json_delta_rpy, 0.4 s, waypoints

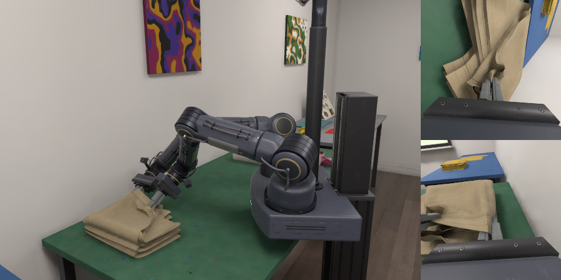R 668 -111 858, 42 80 -42, 88 -47 0, 4. L 559 -32 866, 56 52 -64, 46 45 76, 3. Base. Camera 210 1107 1416, 10 -97 -24, -100 -10 -2

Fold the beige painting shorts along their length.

{"right": {"position": {"x": 1.0, "y": -3.4, "z": -0.6}, "rotation": {"roll": 0.5, "pitch": -0.6, "yaw": -0.4}, "grip": 0.05}, "left": {"position": {"x": -5.9, "y": -4.4, "z": -7.5}, "rotation": {"roll": 0.9, "pitch": 0.3, "yaw": 1.4}, "grip": 0.05}, "base": {"forward": 0.1, "left": 0.1, "turn_left": 0.0}}
